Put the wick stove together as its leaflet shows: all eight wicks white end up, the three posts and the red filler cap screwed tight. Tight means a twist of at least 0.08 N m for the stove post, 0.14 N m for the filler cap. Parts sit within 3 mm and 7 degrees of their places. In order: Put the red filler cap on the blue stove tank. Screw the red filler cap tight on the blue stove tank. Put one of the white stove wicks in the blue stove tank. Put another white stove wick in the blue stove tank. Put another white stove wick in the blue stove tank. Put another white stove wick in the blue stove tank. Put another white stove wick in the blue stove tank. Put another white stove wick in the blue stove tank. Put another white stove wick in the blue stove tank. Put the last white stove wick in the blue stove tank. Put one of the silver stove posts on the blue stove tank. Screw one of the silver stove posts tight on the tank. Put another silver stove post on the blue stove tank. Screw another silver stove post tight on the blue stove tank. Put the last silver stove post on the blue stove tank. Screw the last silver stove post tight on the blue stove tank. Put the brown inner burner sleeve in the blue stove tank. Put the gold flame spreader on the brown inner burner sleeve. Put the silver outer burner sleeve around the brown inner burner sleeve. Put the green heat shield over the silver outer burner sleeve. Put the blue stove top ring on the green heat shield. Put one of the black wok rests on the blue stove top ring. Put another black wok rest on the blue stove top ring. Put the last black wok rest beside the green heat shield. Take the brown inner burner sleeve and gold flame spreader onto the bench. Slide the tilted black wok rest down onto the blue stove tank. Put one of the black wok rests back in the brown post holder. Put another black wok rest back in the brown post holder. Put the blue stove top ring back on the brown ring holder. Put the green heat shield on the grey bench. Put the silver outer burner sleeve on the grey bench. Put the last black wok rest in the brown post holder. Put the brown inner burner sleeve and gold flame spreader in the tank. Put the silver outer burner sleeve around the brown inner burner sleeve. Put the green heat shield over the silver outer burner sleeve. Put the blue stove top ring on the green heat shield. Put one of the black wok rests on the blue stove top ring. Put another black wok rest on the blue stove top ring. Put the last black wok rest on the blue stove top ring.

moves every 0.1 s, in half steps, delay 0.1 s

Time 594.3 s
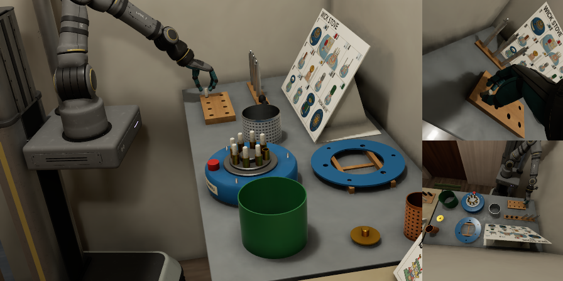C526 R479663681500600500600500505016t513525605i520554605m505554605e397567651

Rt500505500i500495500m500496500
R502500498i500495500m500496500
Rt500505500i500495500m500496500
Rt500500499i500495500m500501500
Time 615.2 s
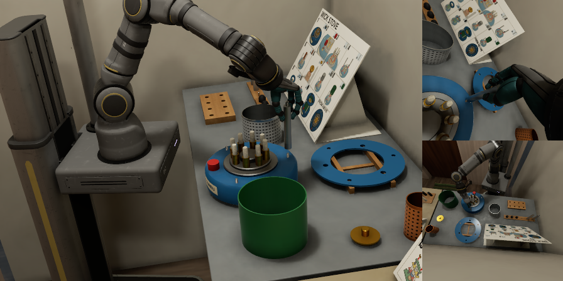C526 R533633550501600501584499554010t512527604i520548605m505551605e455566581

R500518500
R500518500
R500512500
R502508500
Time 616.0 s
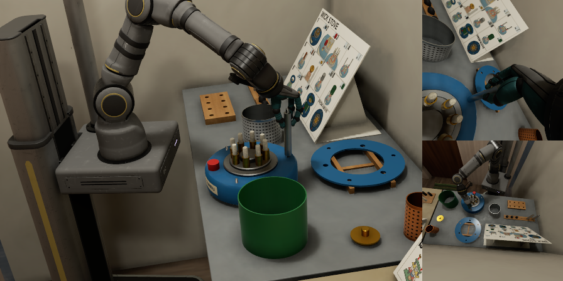C526 R533637550500600501584499554010t512527604i520548605m505551605e457567581

hold
hold
hold
R498498500
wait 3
R500502500t500515495m500490494
R500506500498500500500t500517494i499492497m500489494
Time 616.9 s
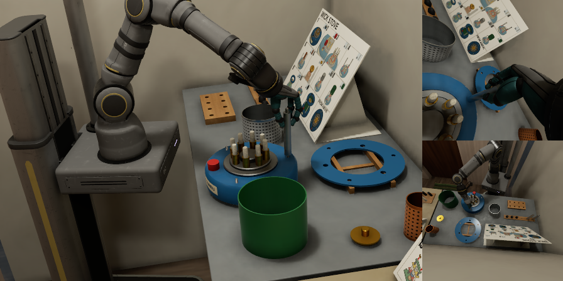C526 R533637550500600501584499554010t512527604i520548605m505551605e456566581

R500506502
R500506502498506500500t501518494
R500502502500544500500e471486520
R500502500500586500500
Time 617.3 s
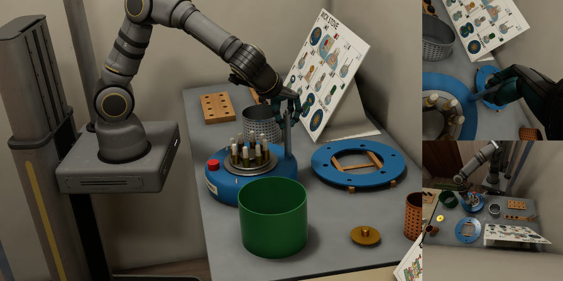C526 R533638550500600500585500552009t512527605i520547605m506551605e456566582

R500500500500620500500
R500502498500630502500e445482550
R500504498500632500500
R502502498498630500500e530552655
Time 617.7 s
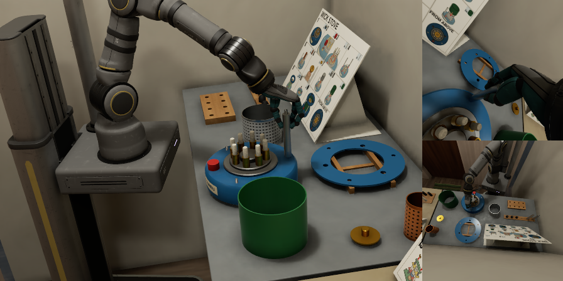C526 R533638551499600501599501486009t510528604i521547605m507552605e446562587

R500498498498630498500
R500498498498630498500t504516494m498487494
R500498498498632498500
R498498498498632500500
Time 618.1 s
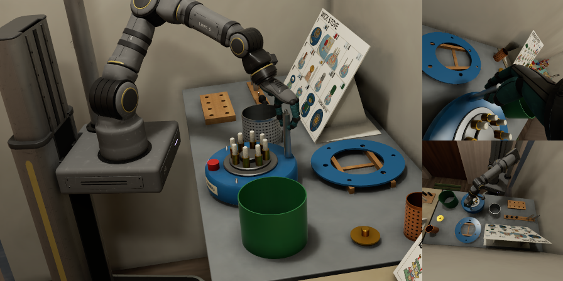C526 R533638550500600501560501420009t511528604i521547605m506552605e453575615

R498500498498632500500
R498500498498632502500
R496500501498632502500e593578443
R496500501500624502500
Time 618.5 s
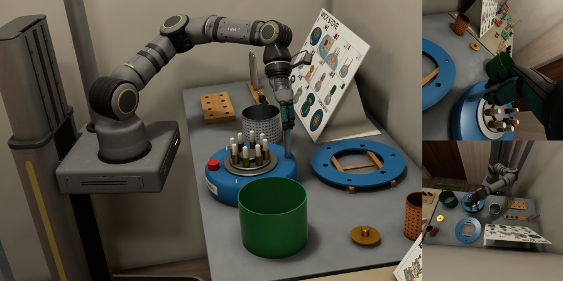C526 R534638550501600500484500401009t513529604i521548605m506552605e469597623

R496500501500588502500
Ri497490496
hold
hold
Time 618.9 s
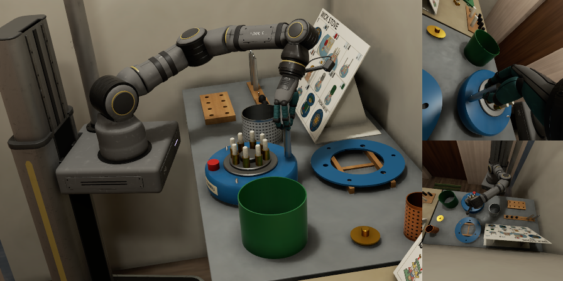C526 R534638550500600499439499420009t514528604i521548605m505552605e480605612

hold
Rt500508497i499495498m500494497
R496500503502490500500t500501500i501500500m500500501
R496500503502452500500t500499500i500501500m500501500
R498500502502408500500t500499500i499502500m500502500e441474573
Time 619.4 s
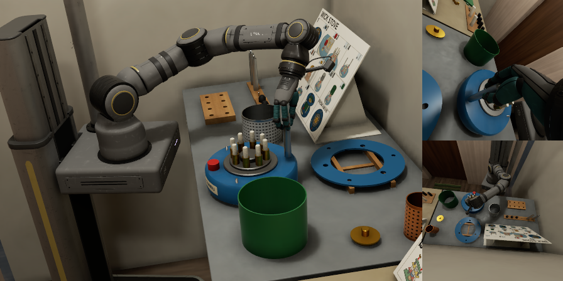C526 R533638550500600500440500420010t514527604i521549605m506552605e480604612

R498498502500376500500t499498500i499502500m500502500
R500498500500364500500t499497500i499502500m500503500
R500498500498362500500t499496500i500506499m500505500
R498500498498362500500i499506499m500505500
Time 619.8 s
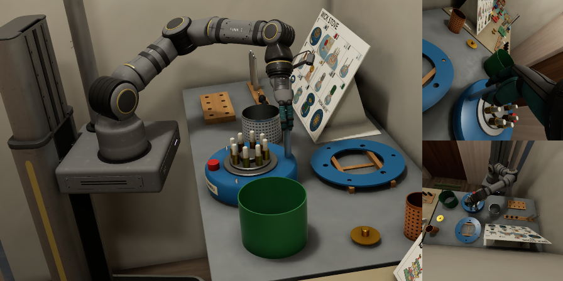C526 R533638551500600501498501400016t514525604i521553606m506555605e468597623

R498502498498364498500t499498500i499504500m500503500
R497504496500366500500i499501500m500499500
R499506496500370500500t499499500i500499500e422372322
R500504498500372500500
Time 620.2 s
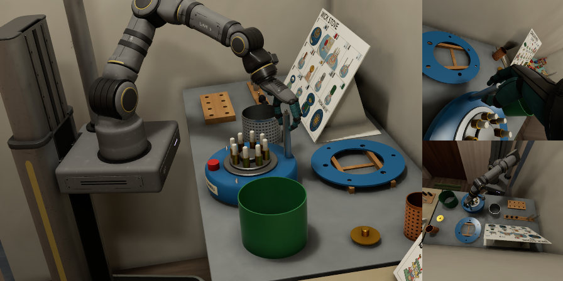C526 R533639551499600501573501431023t513522604i520558605m506559605e452573613

R500496498500372498500
R502490500501368496500e517494409
R502490500501366496500e559522450
R504496499502362498500
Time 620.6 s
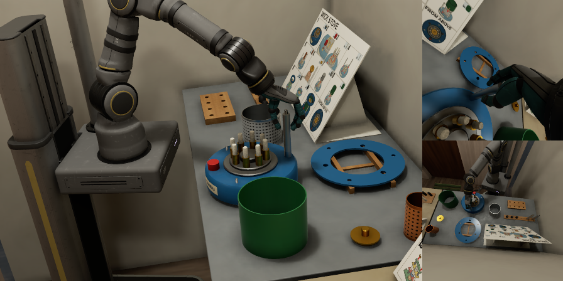C526 R533639550498600499600502502023t513522604i520557605m506557605e446562586

R502498500502362498500
R502500498504366499500t500501500i500499500m500498500
R500502498504400499500t500505500i500495500m500495500
R500502498502444502500
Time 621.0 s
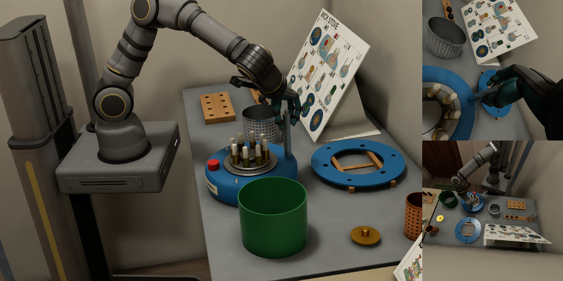C526 R533638551500600499566501575022t513522604i520557605m506557605e462570579

Ri500495500m500495500
Rt500499500i500495500m500495500
R500500500502500500500i500495500m500495500
Ri500495500m500499500
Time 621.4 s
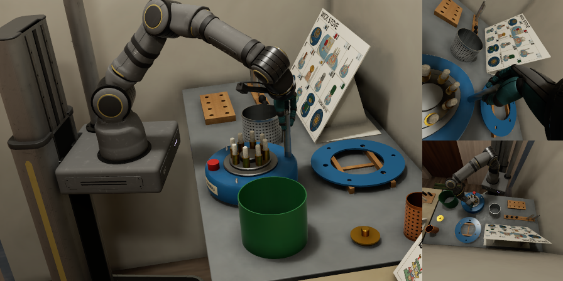C526 R533638550500600499546501589014t513524605i520551605m506551605e466574576

Ri500495500m500501500
R500500498500504500500t500503499i500498499m500498499
R500500498500538500500t501510498i499497499m499494498
R500500498500582500500t501515496i498494497m499492497e448458537
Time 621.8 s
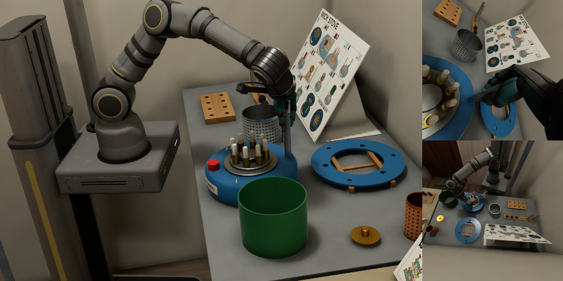C526 R533638550500600500546500589013t513523605i521548606m506551606e466574576

R500500500500618500500
R500500500500632500500t501515496i498492497m500492497
R498500500500632500500t502516495i498492497m500491496
R498500498498632500500t503518494i498491497m500490496e418468539
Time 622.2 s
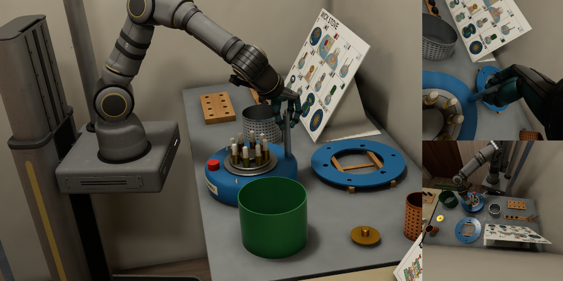C526 R533638550500600500588500547010t512525604i520547605m505549605e455566582

R498502500498628500500t504518494i498490496m499489495
R498504500498626500500m499488494e494516605
R498502500500626500500
R498498500498628498500
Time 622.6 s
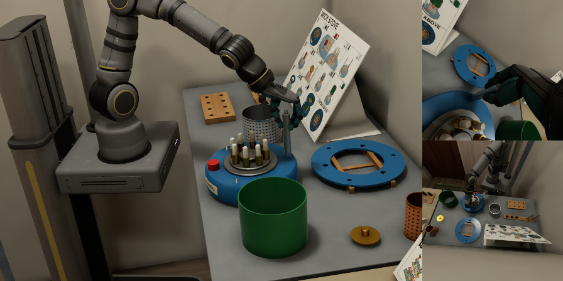C526 R533639550499600501596501471009t512527604i521548605m505550606e445562592

R500498502498632498500
R500498502496636501500
R500500502498636502500
R500500502498636502500
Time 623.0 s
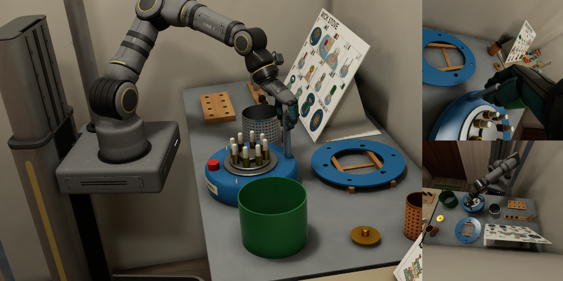C526 R533638550501600501546501411009t512527604i521548605m506550606e458582620

R498500502498636502500e595598467
R498500502500638502500
R498500502500612502500
R498500502500568502500
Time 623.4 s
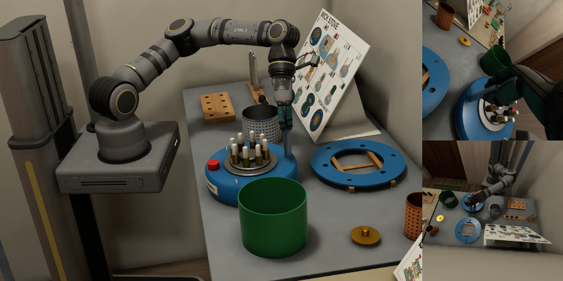C526 R533638550501600500466500406009t513527604i521548605m506550606e474601618

hold
hold
hold
R500500500t502513496i497491497m499491496
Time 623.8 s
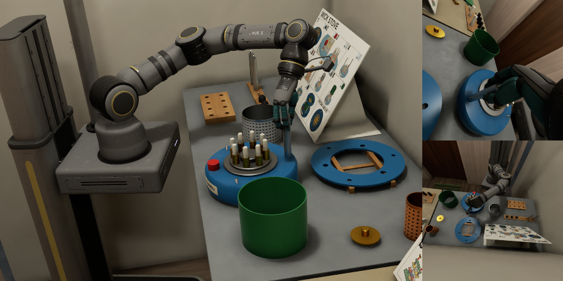C526 R533639550500600499439500421009t513527604i521548605m506550606e479604612

R500500498500490502500t501504499i499497499m500497499
R500500498500452500500t500499500i500501500m500501500e473490540
R500500500500408500500t500499500i500501500
R500498500500376500500t500499500i500502500m500502500
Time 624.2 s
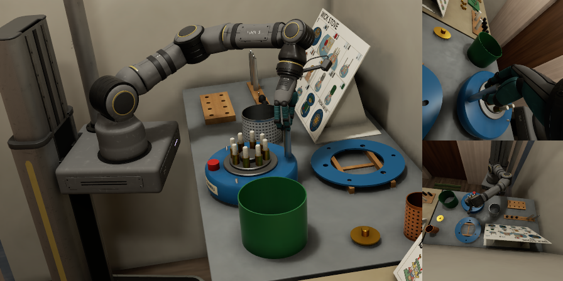C526 R533639550500600500452500412012t513525604i521549606m506551606e478603613

R500498500500366502500t500498500i500502500m500502500e411426554
R500500498498364500500t500495500i500507499m500506499
R500500498498366500500i499508499m500506499
R498502498498366500500t500498500i499505500m500504499
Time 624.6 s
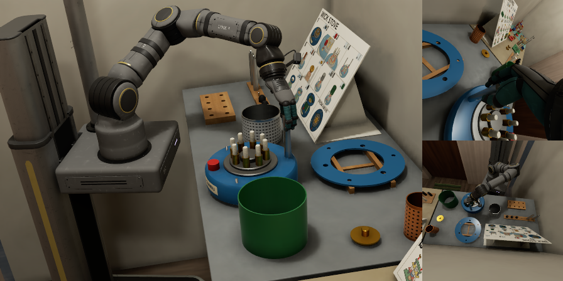C526 R533638550500600501530501405019t513522604i521554605m506555606e464591623

R498504498500366500500
R498504498500370500500t500501500m500499500
R499500496500376500500
R502494498500378498500e475464364
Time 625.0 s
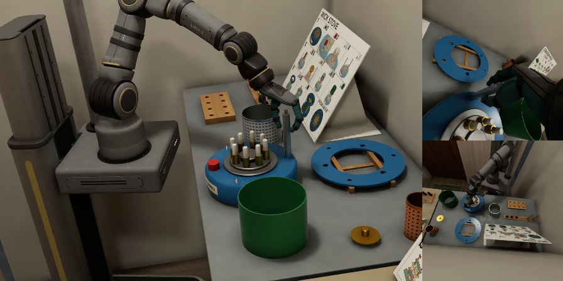C526 R533640550499600500589501455023t513521604i521557606m506558605e449566603

R504490497502376498500
R504492499502372498500
R504496499502366498500
R502498500504364497500
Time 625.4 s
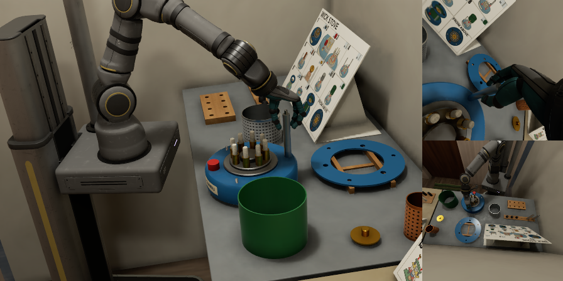C526 R533638550499600498596501528023t513521604i521557606m506557605e449563584

R500500498504364499500i499498500
R498502498504392501500t500505500i499494500m500495500e580558460
R497502496502436502500i500494500
Ri500494500m499495500
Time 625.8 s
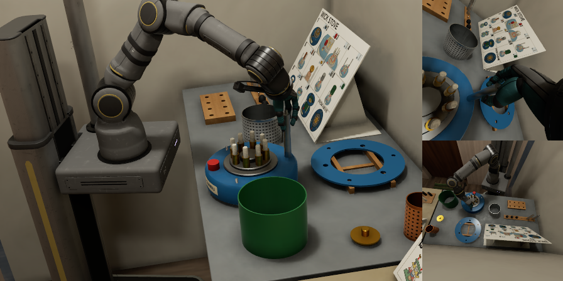C526 R533638550501600499551500586018t513523604i520554606m506555605e464572576

Rt500504500i500494500m499495500
Rt500499500i500499499m500495500
Rt500504499i499496499m500499499
Rt501511496i499493497m500496497
R500500498t502518494i498490497m499493496
R500500500500528500500t501513496i499492497m500495498
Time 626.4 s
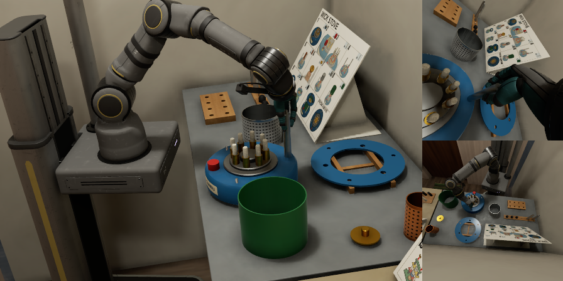C526 R533638550500600500546500589012t513526604i520551606m505551605e466574575

R500500500500572500500m500495498
R500500500500612500500
R500500500500630500500
R500500498500632500500t502514495i498492497m499494497e408452540
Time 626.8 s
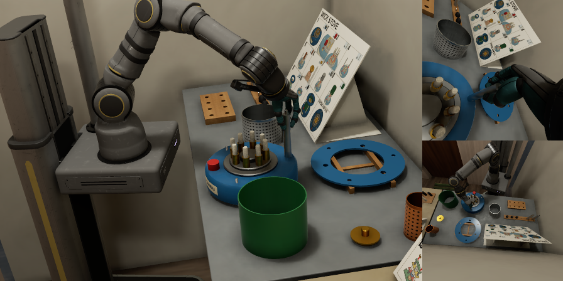C526 R533639550500600499574500567010t512527604i521550605m505551605e460569579

R500500498500628500500t503516494i497491497m499493497
R500502498500626500500t503517494i497490497m500492497
R500502498500624500500m500492497e481504581
R502502498498624500500i498489496
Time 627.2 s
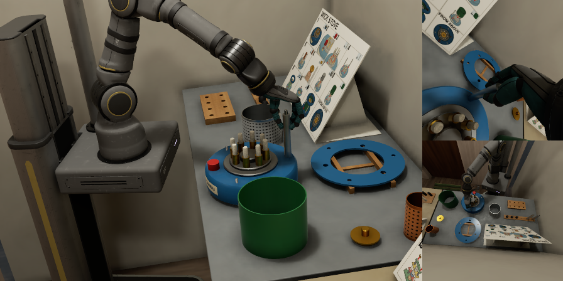C526 R533639550499600500600501494010t513528604i520551606m505551605e445562586

R502500500498628500500
R502498500496632499500
R502498500496634499500
R502498500496636501500
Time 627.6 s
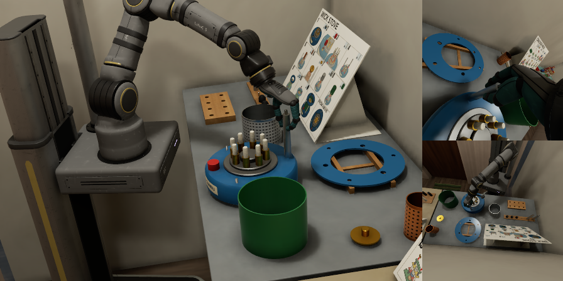C526 R533639550500600501567501426010t513528604i521550606m505550605e452573612

R502500498498636500500
R502500498500636502500
R502500498500636502500
R500500498500622502500e587560422
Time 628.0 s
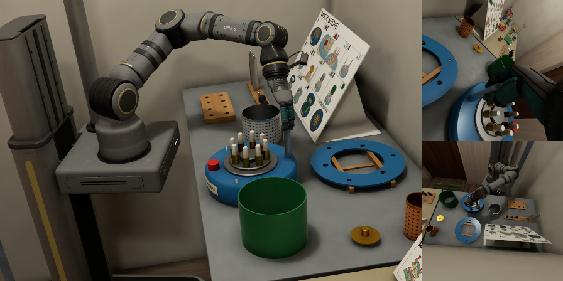C526 R533639550501600500492500400010t512527604i521550605m505550605e468596622

R500500498498582502500
R500500498500538502500
Rt505517494
hold
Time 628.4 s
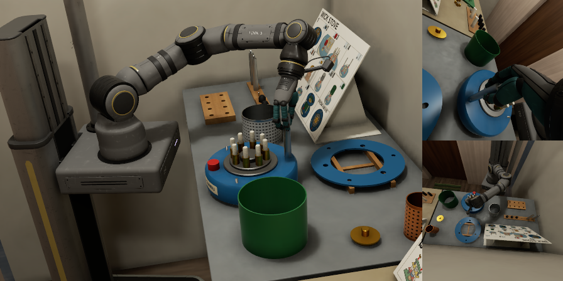C526 R533639550500600499440499420009t512528604i521549605m505550605e479604612

Rt504512496i498493497m500495497
Rt502508498i499495499m500497499
Rt500502500i500499500m500499500
R500500498500484500500t499500500i500501500m500501500
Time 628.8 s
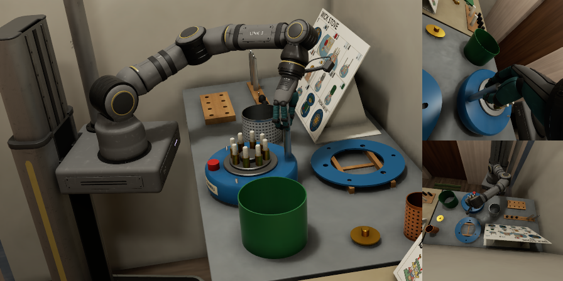C526 R533639550500600500439500420011t512527604i521550606m505551605e480604611

R500500498500444500500t500499500m500501500
R500500498500402500500t500499500i500502500m500502500
R500498498500374500500t500498500i500503500m500503500
R498498498500366500500t500496500i500506500m500505500e407418547
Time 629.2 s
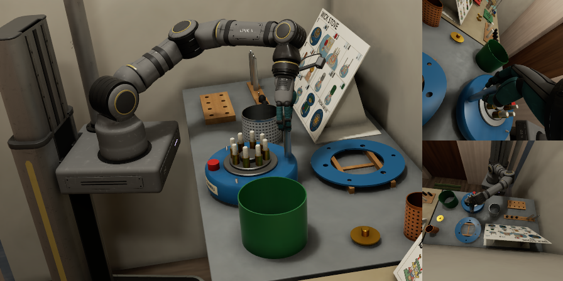C526 R533639550500600500473500404015t512525605i521552606m505553605e475600617

R498500498498364500500
R498500498498364500500
R500502498498366500500t501499500i499501500
R500502498500368500500
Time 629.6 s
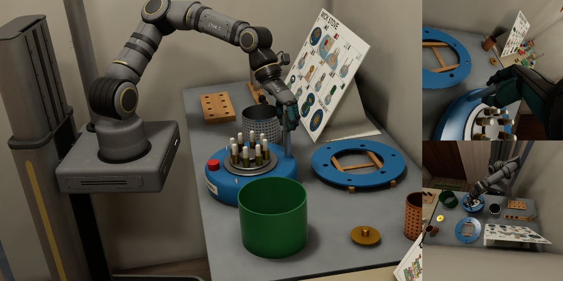C526 R533639550499600500552501415023t512521605i521557606m505557605e459583621

R500504498502374500500
R500500498502380500500
R500492498502384498500
R502488500501382496500e519500431
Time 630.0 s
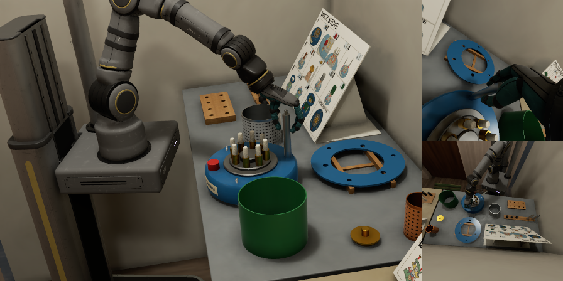C526 R533640550498600500597502474023t513521605i520557606m505557605e446563592

R502492500501376496500
R504496499502370498500
R504498497502366500500
R502500498504364501500t500501500i500499500m500499500
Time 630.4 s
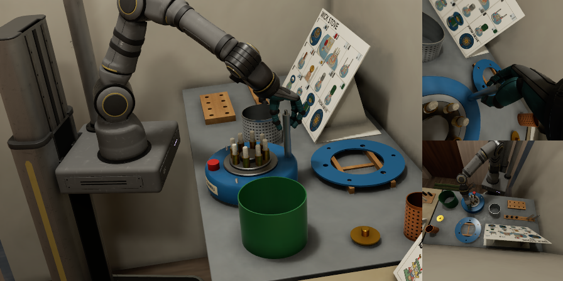C526 R533639550500600498588501547023t513521605i520557606m505557605e452564582

R500502498504392501500t500506500i500494500m500495500
R498502498504436501500
Ri500494500m500495500
R498498500502494500500t500505500i500494500m500495500
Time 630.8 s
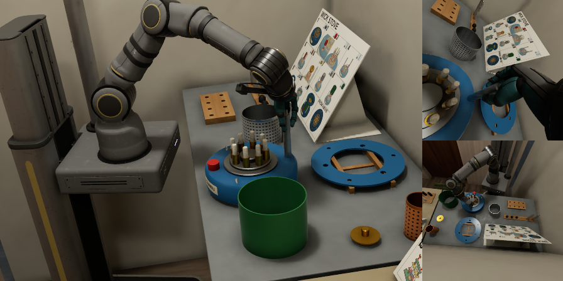C526 R533639550500600499547500588015t513525605i520553606m505553605e465573575

R500500500t500499500i500499500m500495500
Rt500504499i500496499m500498499
Rt501512496i499493497m500496497
R500500498t502516495i499492497m500495497
R500500498500528500500
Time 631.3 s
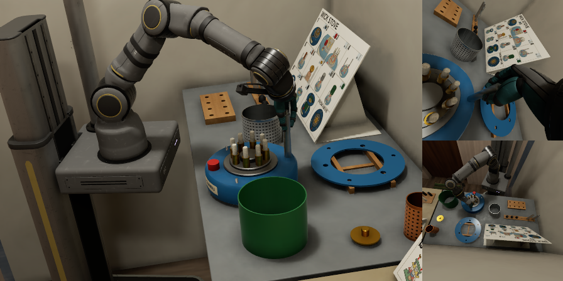C526 R533639550500600500546500589011t513526605i521550606m505550605e466573574

R500498500500574500500i498492498e456464533
R500498500500612500500m500494498
R500498500500632500500i498491497
R500498498500632500500t502516494m500493497
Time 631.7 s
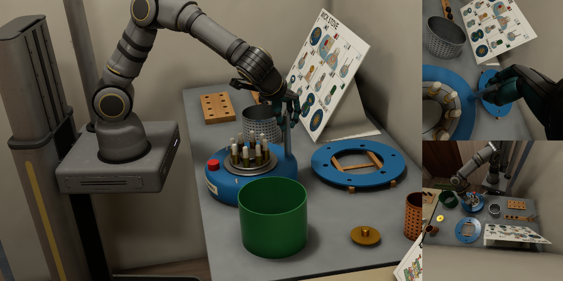C526 R533639550500600500580500560010t512527604i521550606m505550605e460569579

R498500498500630500500t503519493i498490496
R498502498500624500500t503520493m499492496e443480542
R500502500500620500500i497489496m499491496
R502502500498620500500t504518494
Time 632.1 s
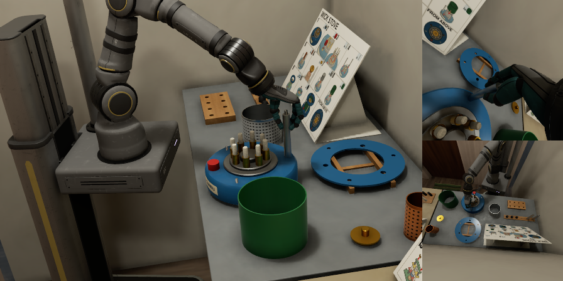C526 R533639550499600501599501485009t512528604i521550606m506551605e445562585

R502500500498624500500
R502498500496630501500
R502496500496634501500
R502498498496636501500
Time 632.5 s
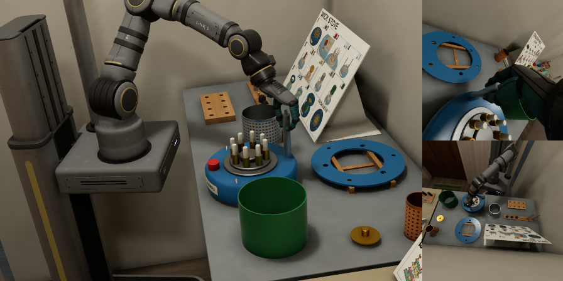C526 R533639550500600501562501421009t512528604i521550606m505550605e451571610

R502498498498636500500
R502500498498636500500
R502500498500636500500e598590450
R500500498500626502500
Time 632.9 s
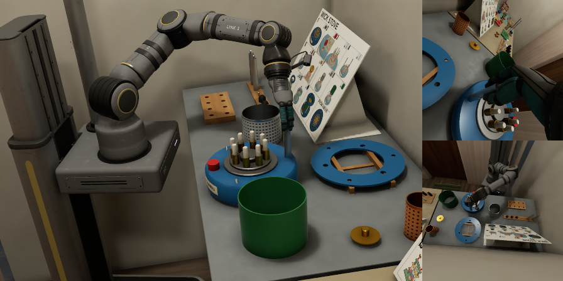C526 R533639550501600500484500401009t512528605i521549606m505550605e468594621

R500500498500586502500t505519493
R500498498500542502500
hold
hold
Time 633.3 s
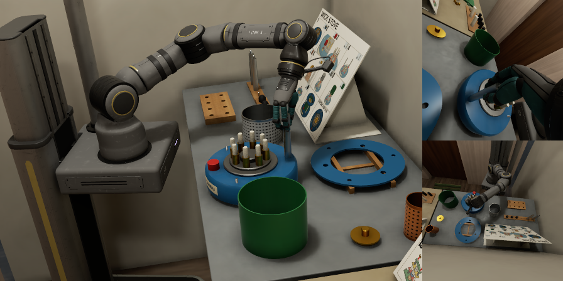C526 R533639550501600499440500420009t512528605i521549606m505550605e479602612

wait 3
R499498496
hold
hold
Rt504514495i498492497m500494497
R499498496500492500500t501504499i499498499m500498499
R499498496500452500500t500499500i500501500m500501500
